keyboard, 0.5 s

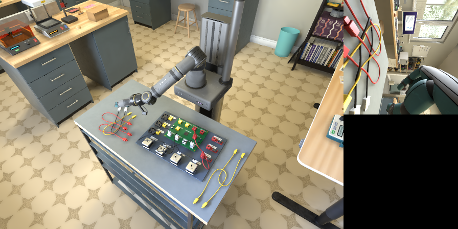R -336 818 849, -49 65 59, -87 -29 -40, 19, tips 13 17 104, 13 62 105, 5 37 62. Base. Camera 1758, -4 73 68, 100 5 0

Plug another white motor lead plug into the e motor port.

> d4 f6 s13 i3 e18 l9
